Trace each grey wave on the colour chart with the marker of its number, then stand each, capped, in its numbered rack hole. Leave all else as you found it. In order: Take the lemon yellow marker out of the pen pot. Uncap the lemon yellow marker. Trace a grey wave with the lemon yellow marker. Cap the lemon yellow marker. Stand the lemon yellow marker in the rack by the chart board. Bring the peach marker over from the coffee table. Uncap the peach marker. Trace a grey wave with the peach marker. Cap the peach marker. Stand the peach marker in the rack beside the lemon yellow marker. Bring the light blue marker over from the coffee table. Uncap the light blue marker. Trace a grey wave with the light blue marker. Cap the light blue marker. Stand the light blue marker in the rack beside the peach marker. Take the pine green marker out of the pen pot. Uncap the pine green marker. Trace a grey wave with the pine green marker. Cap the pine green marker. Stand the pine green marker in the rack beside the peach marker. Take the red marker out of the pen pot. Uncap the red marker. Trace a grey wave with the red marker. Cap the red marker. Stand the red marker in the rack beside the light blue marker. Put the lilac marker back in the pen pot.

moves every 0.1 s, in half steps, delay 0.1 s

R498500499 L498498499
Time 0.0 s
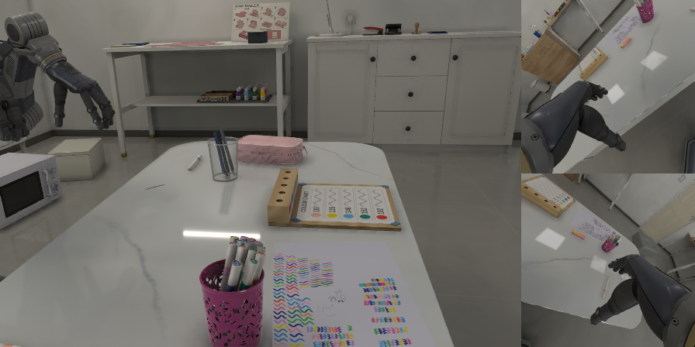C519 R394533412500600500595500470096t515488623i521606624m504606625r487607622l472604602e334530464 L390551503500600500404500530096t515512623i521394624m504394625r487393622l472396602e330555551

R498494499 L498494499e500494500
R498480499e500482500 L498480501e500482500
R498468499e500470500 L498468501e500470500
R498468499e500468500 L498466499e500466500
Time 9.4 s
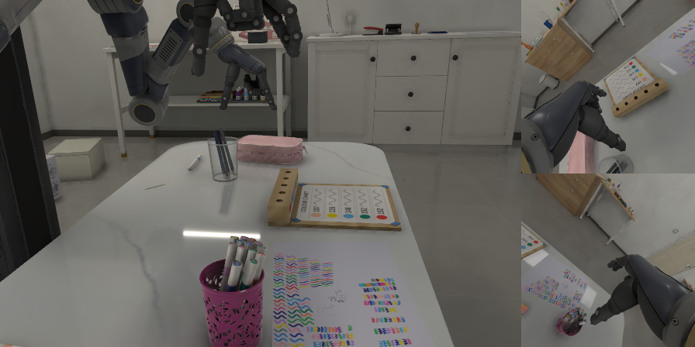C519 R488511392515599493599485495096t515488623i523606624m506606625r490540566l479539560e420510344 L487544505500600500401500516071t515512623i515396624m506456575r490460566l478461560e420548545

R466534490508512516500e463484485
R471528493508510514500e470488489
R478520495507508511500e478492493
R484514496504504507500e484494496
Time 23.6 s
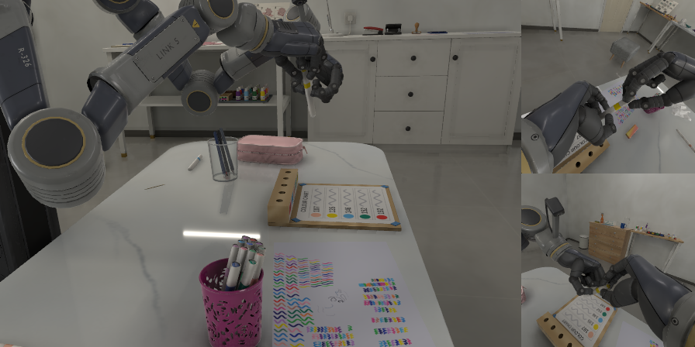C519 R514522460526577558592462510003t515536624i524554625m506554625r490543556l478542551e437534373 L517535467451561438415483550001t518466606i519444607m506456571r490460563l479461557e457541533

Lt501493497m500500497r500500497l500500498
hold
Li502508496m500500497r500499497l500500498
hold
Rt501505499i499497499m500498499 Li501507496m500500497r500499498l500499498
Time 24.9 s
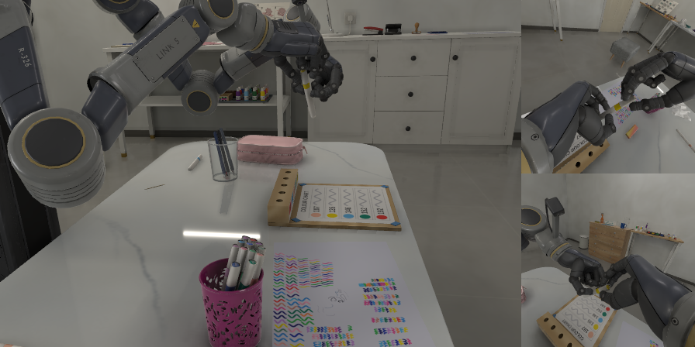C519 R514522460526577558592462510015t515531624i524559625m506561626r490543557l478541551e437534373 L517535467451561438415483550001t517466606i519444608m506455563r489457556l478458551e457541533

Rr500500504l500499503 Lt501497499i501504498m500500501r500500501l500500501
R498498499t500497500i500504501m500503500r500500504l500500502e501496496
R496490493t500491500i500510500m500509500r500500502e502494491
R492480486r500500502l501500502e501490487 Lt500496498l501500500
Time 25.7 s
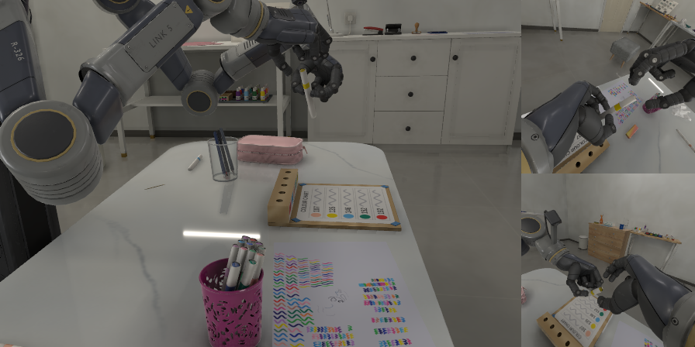C519 R513517456526577558592462510039t515520624i524573625m506574626r490541565l479540558e437531369 L517535467451561438415483550002t518466606i519444608m506455564r490457557l478458551e457541533

R494486491e500494492 L498500501
Re501498498
hold
hold
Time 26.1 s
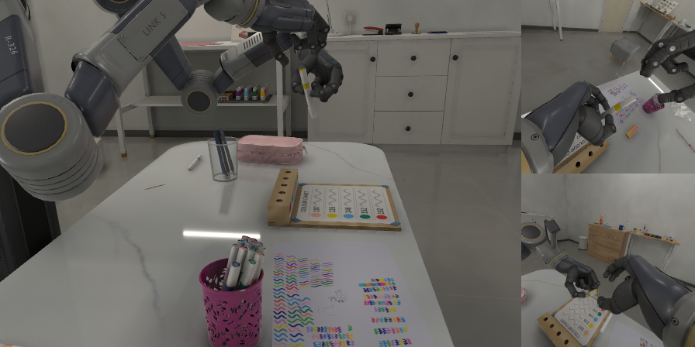C519 R511512452526577558592462510040t515519624i524574625m506574626r490540566l478540559e437529367 L516535467451561438415483550002t517466606i519444608m506455564r490457557l478458551e456541533

hold
Rt500497501i499505502m500496498
Rt500487501i496515502m499482487
Rt500477500i495524500m499472469
Rt500473498i494525497m500477460
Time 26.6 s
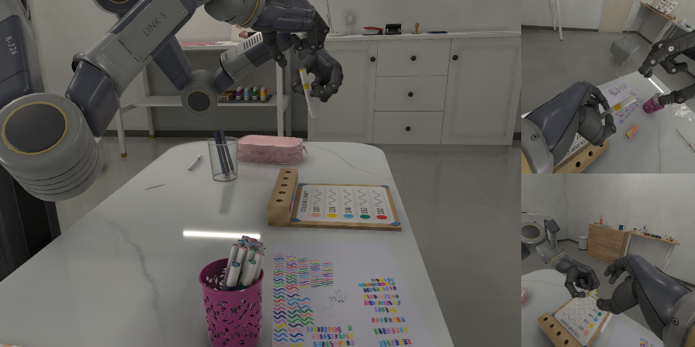C519 R511512452526577558592462510046t515512625i522584627m506561617r490540566l478540559e437529367 L516535467451561438415483550002t517466606i519444608m506455564r490457557l478458551e456541533

Ri494517496m501488467
Rt501490498i496508498
Rm500498493
Rm500500495
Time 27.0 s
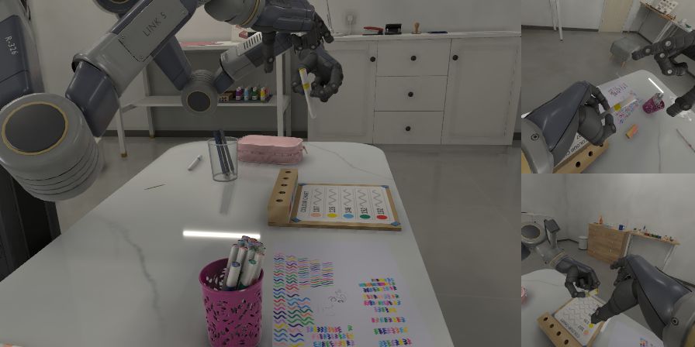C519 R511512452526577558592462510071t515489623i515606624m506543579r490540566l478540559e437529367 L516535467451561438415483550002t517466606i519444608m506455564r490457557l478458551e456541533

hold
R498498501499502498500t500506501i500488502
R495498503494502493500t500511501i500483500
R492500508487504489500t500514501i500485497
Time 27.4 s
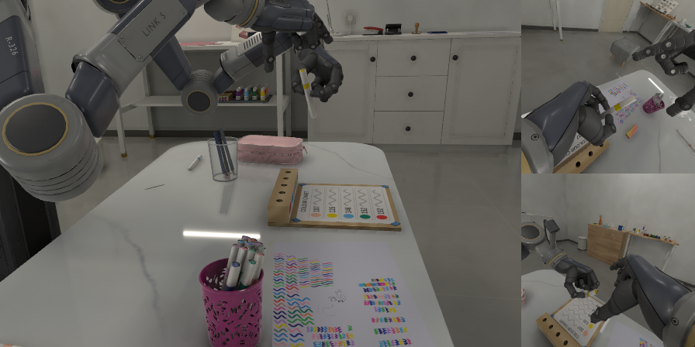C519 R511512452526577558592461510069t515489624i515603624m506543575r490540566l478540559e437530367 L516535467451561438415483550002t517466606i519444608m506455564r490457557l478458551e456541533

R489502513479506485500t500511497i500488488
R486500518476508479500t500511491i501488483 L500498500
R486500518473508476500t500513483i501489487 L500498500499500498500
R486500518471508475500i501490494e522494515 L500498500
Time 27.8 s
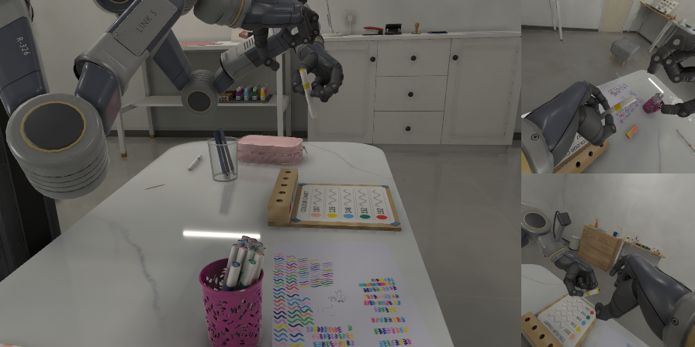C519 R509513455540581543586451513038t516508619i516578611m506543575r490540566l478540559e439530370 L517535467451561438415483550002t517466606i519444608m506455564r490457557l478458551e457540533

R484500519469508475500t501511490i501491499e527490516
R484500519471510476500t501510497i501495500e526494522 L500496500499502498500
R486502518471510476500t500506500i500499500
R486502518471508475500t500500499i501497499m500500498r500500498l501500499
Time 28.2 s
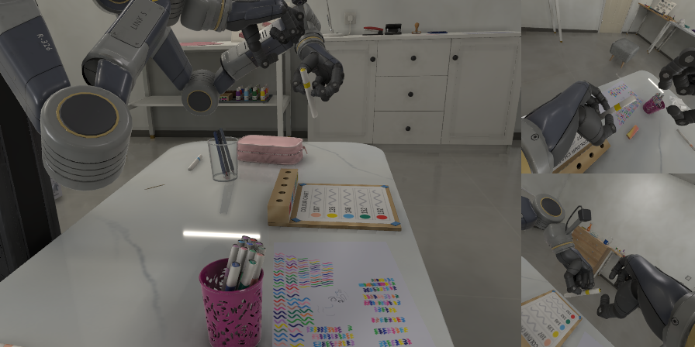C519 R507513458557579522577439519020t517522607i517569608m506543574r490540566l478540559e444529374 L517535467451562438415484551002t517466606i519444608m506455564r490457557l478458551e457540533

R486502518471508475500t500500499i500498500m500501500r500500499l501499500 L500498500501500498500
R488504518471510475500t500501499m500500501r500500501
R491508515471510475500t501504500m500500501r500500501l500500501
R497510511471508476500t501500500i500499500e521488517 L500498500500502500500
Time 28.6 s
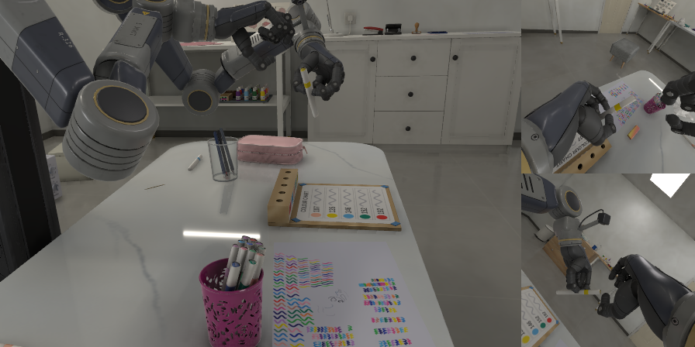C519 R505514461573569500566431530018t517523606i517568608m506544574r490540566l479539559e449528380 L517534467452563439415485551002t517466606i519444608m506455564r490457557l478458551e457540533

R500514508471508476500t500502500i500496499m500500498r500500498l500500499e520486513 L499498498499502498500
R504516507469508477500t499500500i500499500m500500499r500500499l500500499 L499498498
R504516507469510477500t500503499i500498499m500500499
R504516507471510475500t501501500i500502500m500500501r500500501l500500501
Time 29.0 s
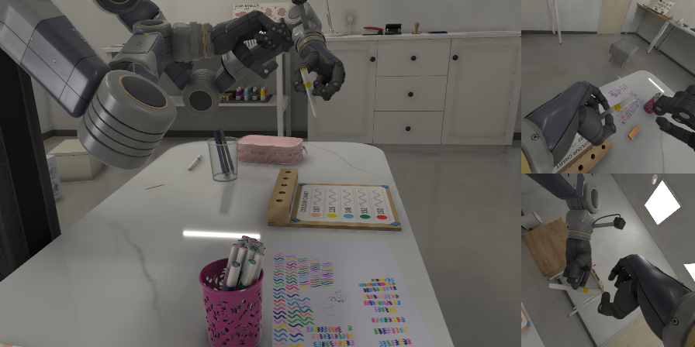C519 R506516462583552481555428542015t517525606i517566607m506543573r490540565l479539559e453526384 L518534467452563439416485552002t517466606i519444608m506455564r490457557l478458551e457540533

R506518507471508475500t501501500
R505518505471508476500t500500501 L500498500501502498500
R505518505471508476500
R507518504471508476500e515488517 L498498499500500500500
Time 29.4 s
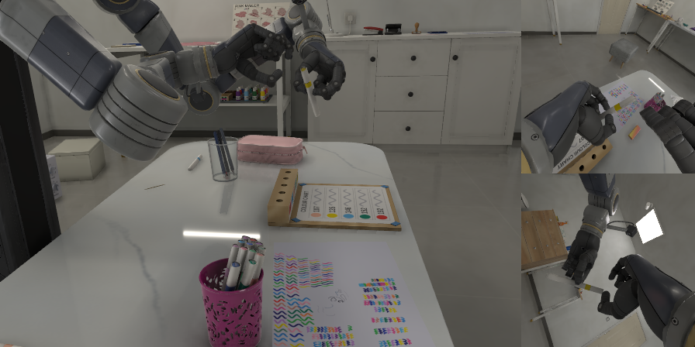C519 R508520463589530466545429555014t518526606i517567607m506543574r490540566l479539560e456524387 L518534467452564440416486552002t517466606i519444608m506455564r490457557l478458551e458540533

R506518507473508476500e515488519
R505516505476508479500
R503510503482506486500
R500506500489504490500
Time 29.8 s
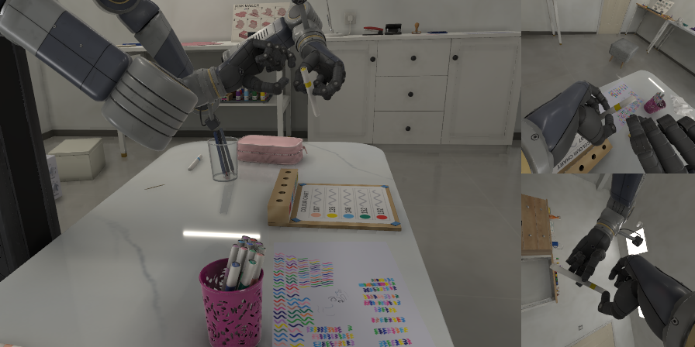C519 R510522464590509457537434565014t517526607i517567607m506543574r490540566l479539560e459523391 L518534467452563439416486552002t517466606i519444608m506455564r490457557l478458551e458540533

hold
hold
R500498500
hold
hold
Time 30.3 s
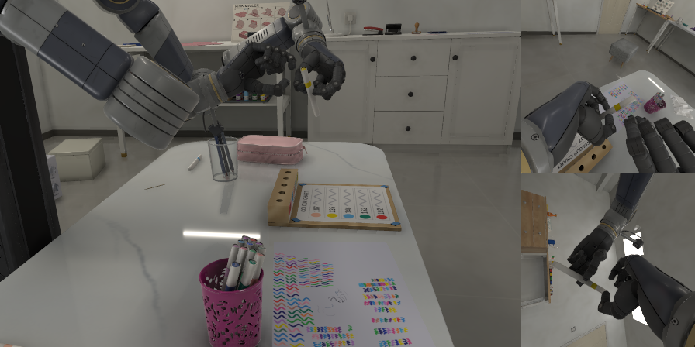C519 R510523464590503456536435568014t517526607i517567607m506543574r490540566l479539560e459522392 L518534467452563439416486552002t517466606i519444608m506455564r490457557l478458551e458540533

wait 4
R497500497
hold
hold
hold
R503498497498500501500
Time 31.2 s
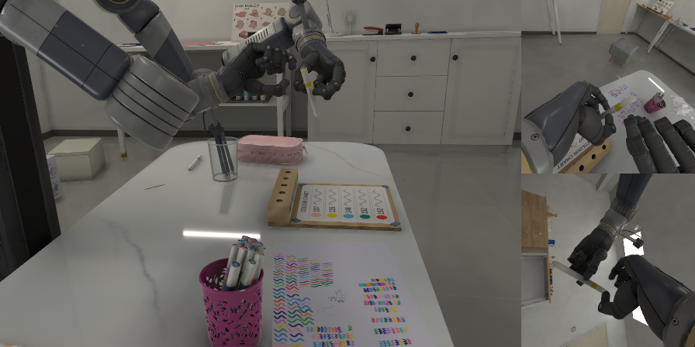C519 R510523464590503456536435568014t517526607i517567607m506543574r490540566l479539560e459522392 L518534467452563439416486552002t517466606i519444608m506455564r490457557l478458551e458540533

R511500493
R516500490499498502500
R519500487499498502500
R521500486
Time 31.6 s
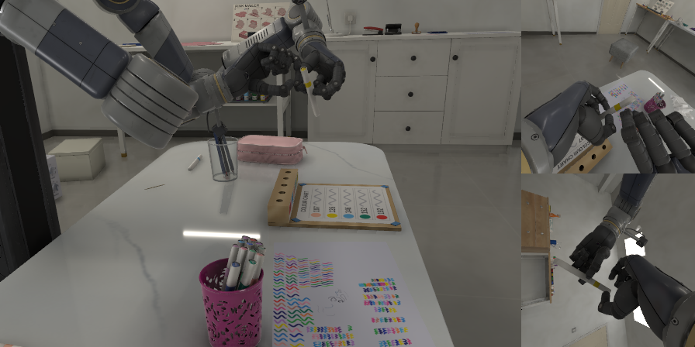C519 R512523463590504456536437568014t517526607i517567607m506543574r490540566l479539560e459522390 L518534467452563439416486552002t517466606i519444608m506455564r490457557l478458551e458540533

R520500489498500501500
R514500492
R509498494
R503498497
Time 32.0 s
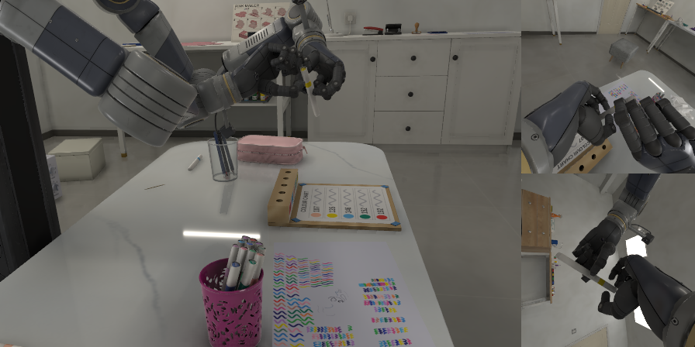C519 R517524461590504456536438569014t517526607i517567607m506543574r490540566l479539560e459520388 L518534467452563439416486552002t517466606i519444608m506455564r490457557l478458551e458540533

R499498498
hold
Rt500504500i500496501
Rt500505500 Lt501497499
Ri500495500
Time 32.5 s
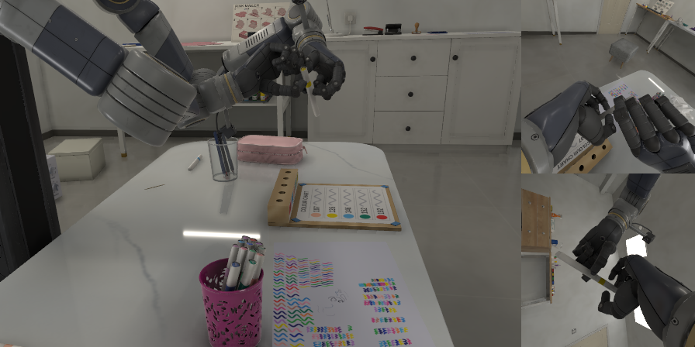C519 R517523460590504456536438569012t517528607i517566608m506543574r490540566l479539560e459520387 L518534467452563439416486552002t517466606i519444608m506455564r490457557l478458551e458540533

Ri501494500
Rt500502500i501494500
Ri501495500
Rt500502500i500494500
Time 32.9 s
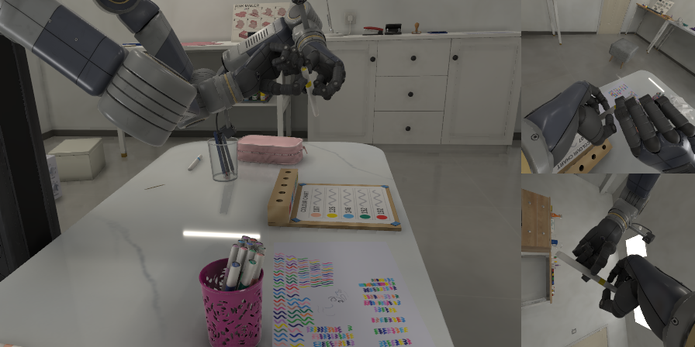C519 R517523460590504456536438569005t517532607i518559608m506543574r490540566l479539560e459520388 L518534467452563439416486552002t518466607i519444608m506455564r490457557l478458551e458540533

Rt500503500i500494500
Rt500500499i500499499
Rt501502498i501497497m500500499r500500499l500500499
Rt501506496i501495495m500500497r500500497l501500497
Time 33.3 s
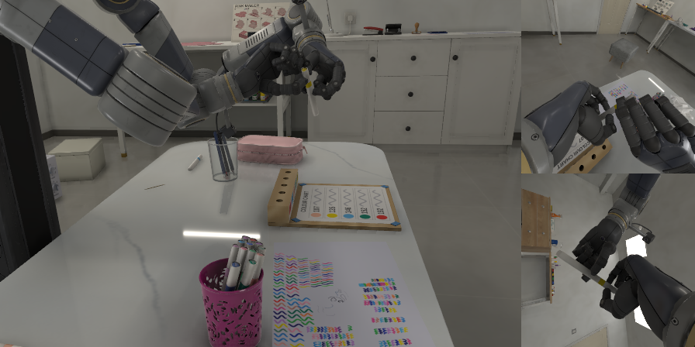C519 R517523460590504456536438569002t517533607i518556609m506543574r490540566l479539560e459520388 L518534467452563439416486552002t518466607i519444608m506455564r490457557l478458551e458540533

Rt501508496i501493496
Rt500506497m500500497r500500497l501501497
Rt500507498i501492497m500500497r500500497l501500497
Rm500500497r500500497
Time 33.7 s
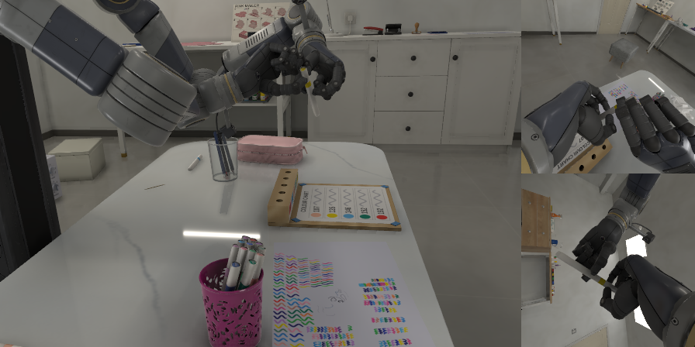C519 R517523460590504456536438569000t518534606i519556607m506543570r490540563l479540556e459520388 L518534467452563439416486552002t518467607i519444608m506455564r490457557l478458551e458540533

Rt501507497m500500497r500500497l500500498
Rm500500497r500500497l500500498
hold
Rm500500497r500501498l500501498
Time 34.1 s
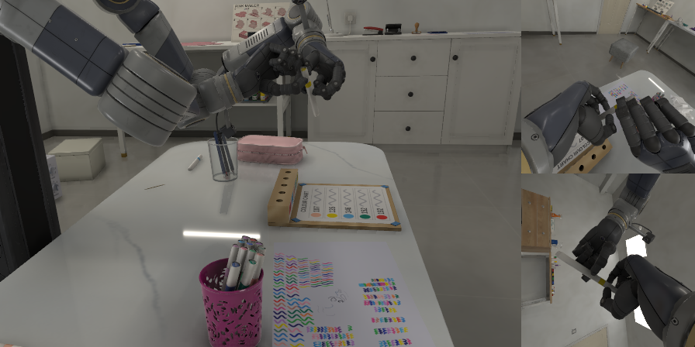C519 R517523460590504456536438569000t518534606i519556608m506544567r490540559l479539553e459520388 L518534467452563439416486552002t518467607i519444608m506455564r490457557l478458551e458540533

Rt501509495i502490494 Lt501494497i501505497m500500501r500501501l500501501
Rt502516491i504485490m500501498 Lt502487493i502511493m500500502
Rt502520488i504481486r499502499l500501499 Lt503480488i504517488m500500501
R497496497m500501499 L499502502t503479487i504519486m500500499r500500499
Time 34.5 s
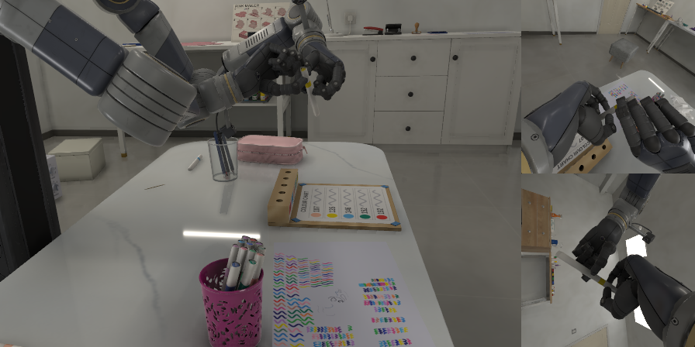C519 R517523460590504456536438569000t518535606i519555608m506544564r491541558l479541552e459520388 L518534467452563439416486552001t518466606i519444608m506455565r490458558l478459552e458540533

R497492495t502520488i504480486l500501499 L501504504r500499499l501499499
R497490495i504480486r500501499 L502506506m500500498
R496488493 L504510507r500499499l500499499
R494486491 L504512509
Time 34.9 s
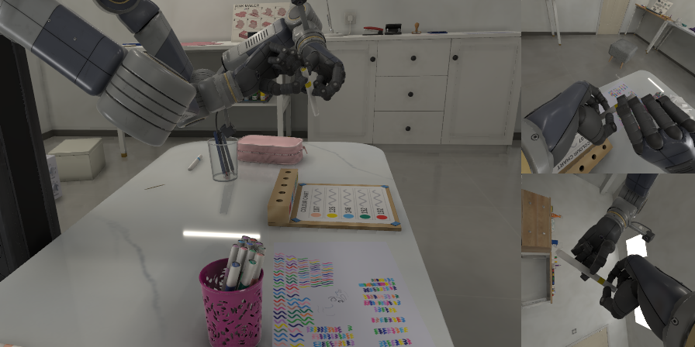C519 R517523460590504457536438570000t519535605i519555608m506545563r490542556l478542551e459520387 L518535467452563439416486553000t519465606i519444608m506455563r490457557l478458552e457540533

R494490493 L502508508
hold
R498498499
R498498499
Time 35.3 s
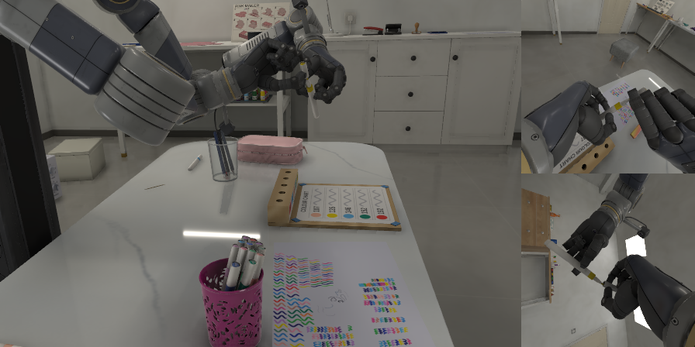C519 R517521459590504456536438569000t516536605i519555608m506545563r490543556l478542551e459519386 L518537469452563439416486552000t519465606i519444608m506455563r490457556l478458551e457540533

hold
Rt504518490i504481486m500500499 Lt501482490r500500499
R498496499t503514494i503484490 L498502501t500486493i503515490
R497492495t503511495i503487492 L501504504t500488495i503513492
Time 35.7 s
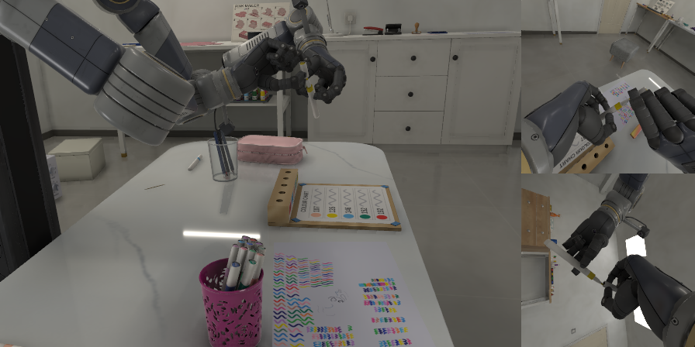C519 R517521458590504456536438569000t516536605i519555608m506545563r490543556l478542551e459519385 L518537469452563439416486552000t519465606i519444608m506455563r490457556l478458551e457540533

R496490493t502509496i502488493 L502506506t500490496i502511493
R495492495t502508496i502490493e503492497 L501506504t500492496i502510493
Ri502491494 Li502509494
R498498499t502507497i501491495 L498500501t501493497
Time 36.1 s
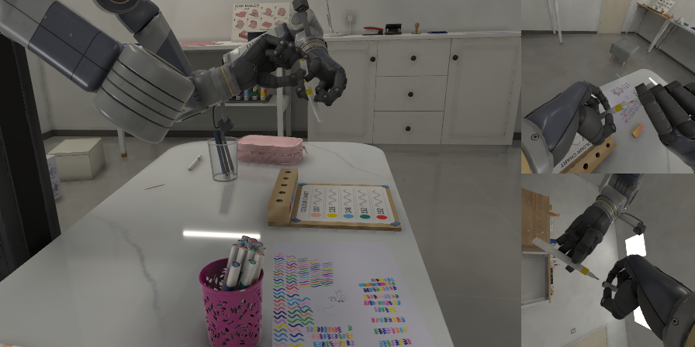C519 R516520457590504456536438569000t517535606i520555608m506545562r490543556l478542551e459518384 L519538470452563439416486552001t518465606i519444608m506455563r490457556l478458551e456540533

Ri501492495 Lt501494498i502508495
Rt502506498
Rt501506498i500492496
Ri500493496 Li500507495
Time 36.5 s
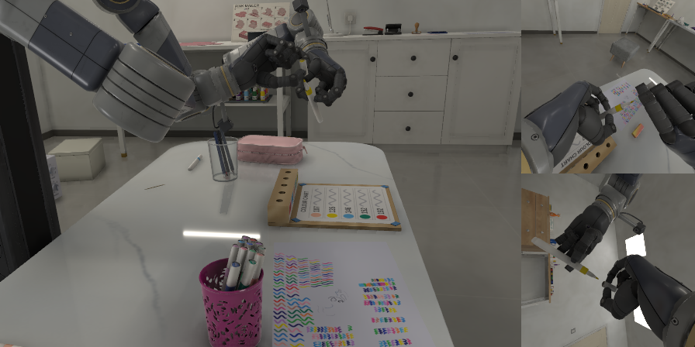C519 R516520457590504456536438569001t518534606i520555608m506545562r490543556l478542551e459518384 L519538470452563439416486552001t518466607i520444608m506455563r490457556l478458551e456541533

hold
Lt501494498
R498498499t501506497 L498500501i501506496
R493490489 L501506504504500499500e504494509
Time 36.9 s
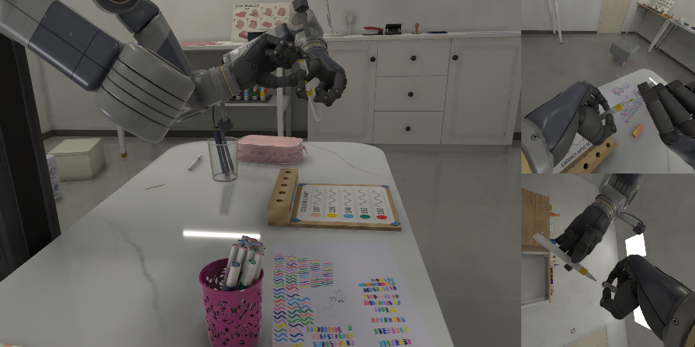C519 R516520457590504456536438569001t518534607i519555608m506545562r490543556l478542551e459518384 L519538470452563439416486552001t518466607i519445608m506455563r490457556l478458551e456541533

R489480474 L507514511512500497500t500494497
R487474452 L512522513525500493500
R486474431 L512528515537500490500
R487480419e470468425 L514528515545500488500
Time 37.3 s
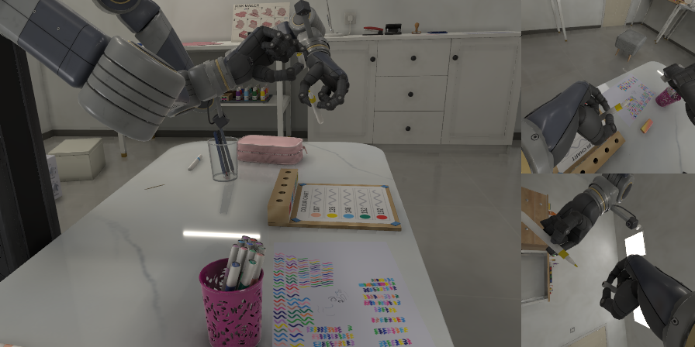C519 R514515450590504456536438569001t518534607i519555608m506545562r490543556l478542551e458516378 L521543473454573449415482550001t518466607i519444608m506455563r490457556l478458551e458539535

R488484421e466464426 L514526513548500487500
R490488437e469472444 L514528513550500487500
R493492456 L514530513552500486500
R496494478 L514530513552500485500
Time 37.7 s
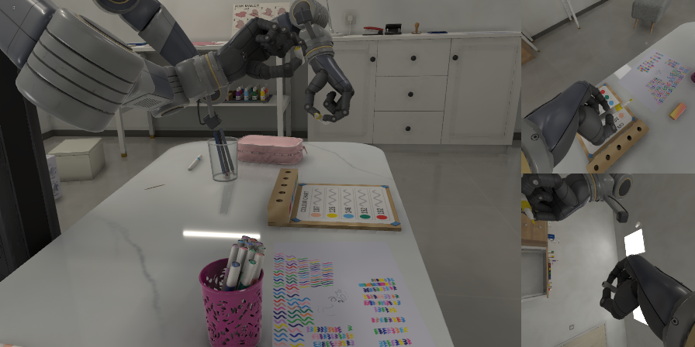C519 R512512434590504457536438569001t518534607i519555608m506545562r490543556l478542551e451509363 L525550477462590479413472541001t518466607i519444608m506455563r490457556l478458551e464534537

L514530513550500485500
L514530513550500487500
L514532513550500487500
L514532513550500487500e528474480
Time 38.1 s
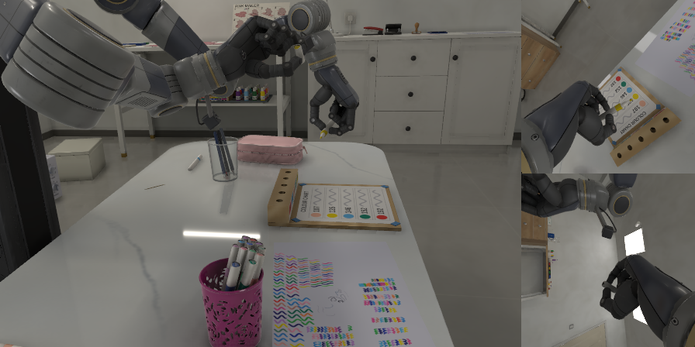C519 R512512433590504456536438569001t518534607i519555608m506545562r490543556l478542551e449508360 L529557482471594516410467529001t518466607i519444608m506455563r490457556l478458551e469529535

L514534513550500487500
R498500501 L516534512550500487500
L514536513550500487500
L514536513550502485500
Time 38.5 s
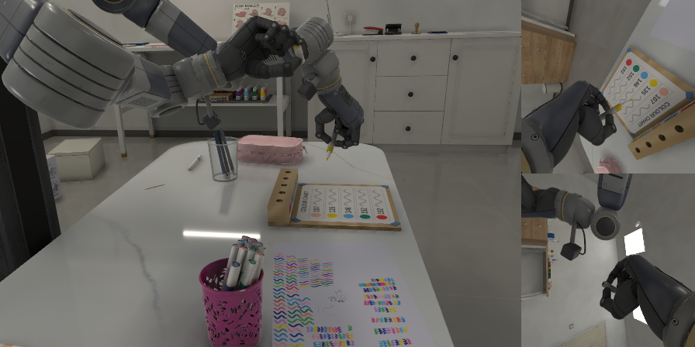C519 R512512433590504456536438569001t518534607i519555608m506545562r490543556l478542551e449508360 L533565486479583551407467516001t518466607i519444608m506455563r490457556l478458551e475525529

L514538513548502486500
L512542513543500489500
L507546511531500492500
L503552505517500495500
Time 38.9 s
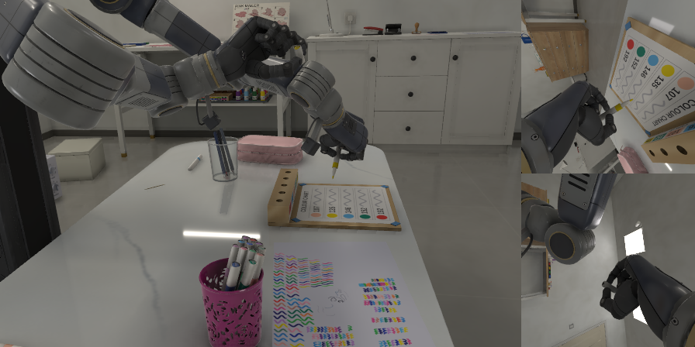C519 R512512433590504456536438569001t518534607i519555608m506545562r490543556l478542551e449508360 L536573490486563577404472506001t518466607i519444608m506455563r490457556l478458551e478523520

L501554502508500498500e494508477
L498542501e496506486
L498528501e496504493
L498512501
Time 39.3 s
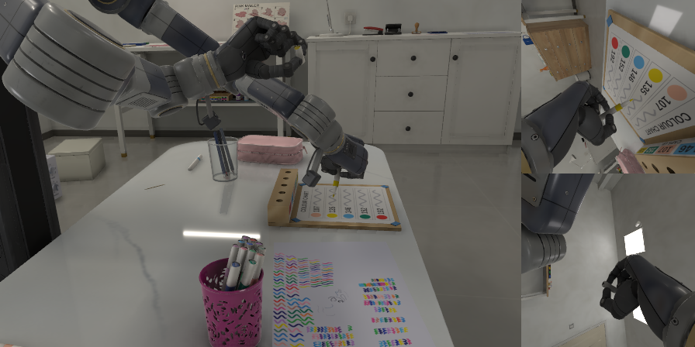C519 R512512433590504456536438569001t518534607i519555608m506545562r490543556l478542551e449508360 L537583490487558580404473504001t518466607i519444608m506455563r490457556l478458551e477525514

L498502501
hold
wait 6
R499498502
hold
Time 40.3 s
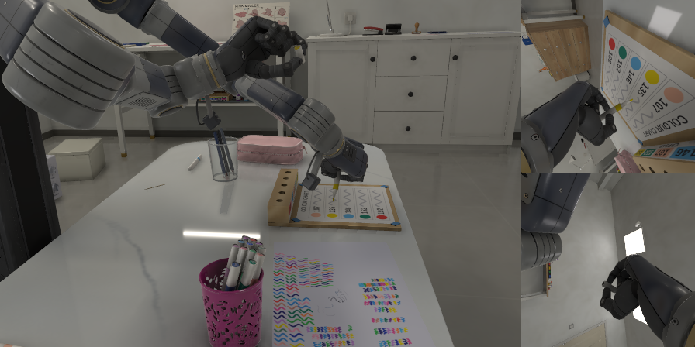C519 R512512433590504456536438569001t518534607i519555608m506545562r490543556l478542551e449508360 L537584490487558580404473504001t518466607i519444608m506455563r490457556l478458551e476525514

hold
hold
L496508501
L496516501
L499516504
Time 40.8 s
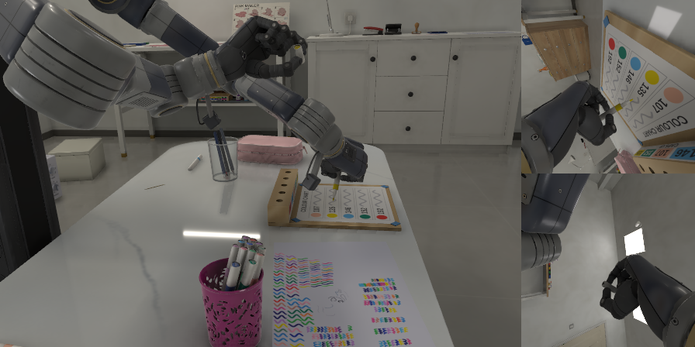C519 R512512433590504456536438569001t518534607i519555608m506545562r490543556l478542551e449508361 L536585491487558580404473504001t518466607i519444608m506455563r490457556l478458551e476526514

L500512508
L500508508
hold
hold
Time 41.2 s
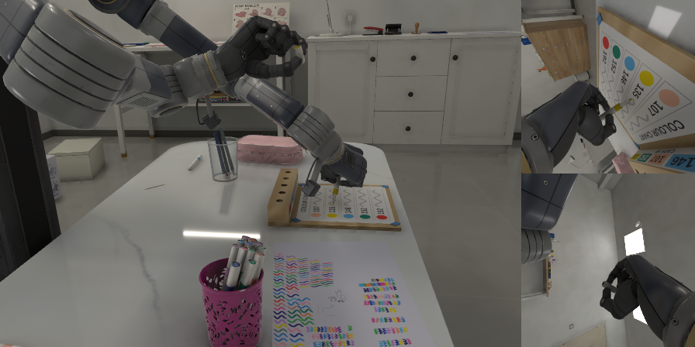C519 R512512433590504456536438569001t518534607i519555608m506545562r490543556l478542551e449508361 L537588492487558580404473504001t518466607i519444608m506455563r490457556l478458551e476526514

hold
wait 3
L498498499
L494498500
L491498504
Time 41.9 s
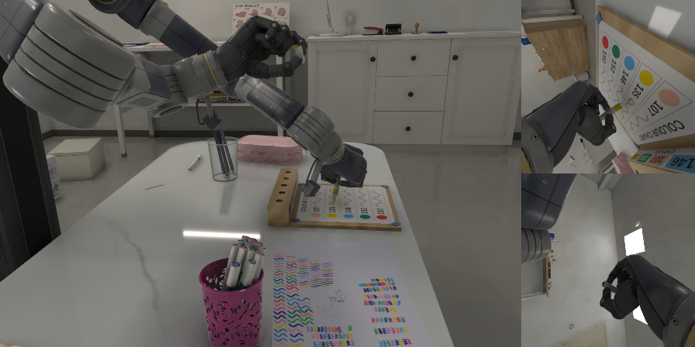C519 R512512433590504456536438569001t518534607i519555608m506545562r490543556l478542551e449508361 L537588492487558580404473504001t518466607i519444608m506455563r490457556l478458551e475527514

L488500511
L491500515
L496498516
L499498513
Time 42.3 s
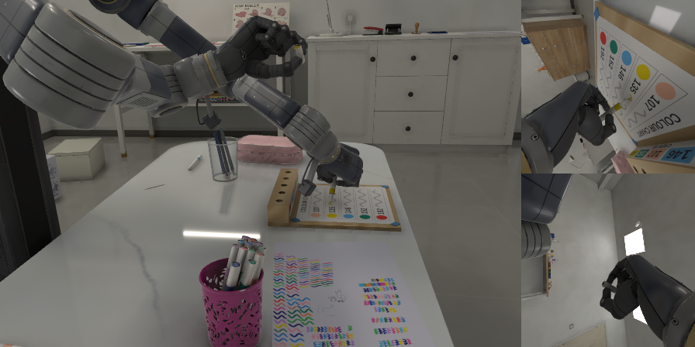C519 R512512433590504456536438569001t518534607i519555608m506545562r490543556l478542551e449508361 L535588493487559580404473505001t518466607i519444608m506455563r490457556l478458551e474528516

L503498512
L509498510
L511498510
hold
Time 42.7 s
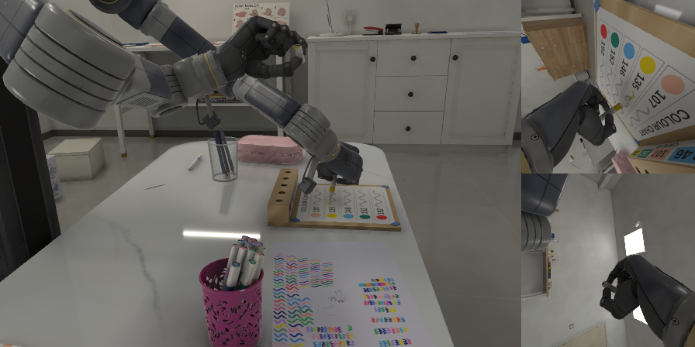C519 R512512433590504456536438569001t518534607i519555608m506545562r490543556l478542551e449508361 L536588496487558580404473504001t518466607i519444608m506455563r490457556l478458551e474528518

hold
hold
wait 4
L505500505
L510500508
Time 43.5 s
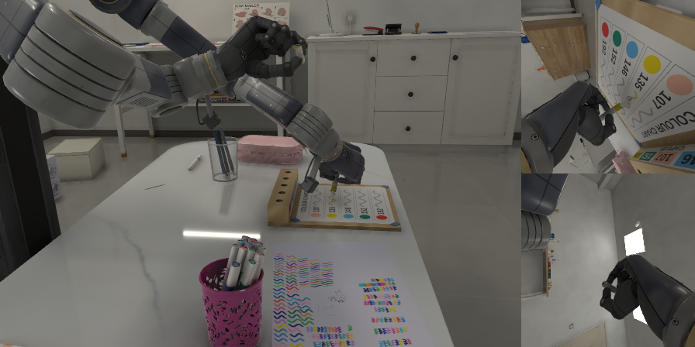C519 R512512433590504456536438569001t518534607i519555608m506545562r490543556l478542551e449508361 L537588497487558580404473504001t518466607i519444608m506455563r490457556l478458551e474528518

L510498508
L507498511
L501498512
L497500513t499494497
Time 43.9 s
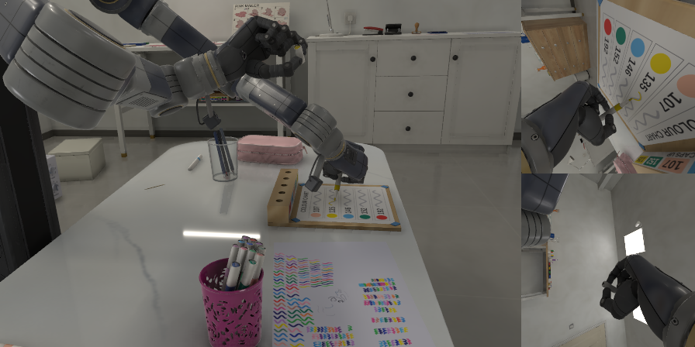C519 R512512433590504456536438569001t518534607i519555608m506545562r490543556l478542551e449508361 L539588498487558580404473504001t518466607i519444608m506455563r490457556l478458551e475527518

L493500512
Rt499506497 L491498513
L489498513
L489498513
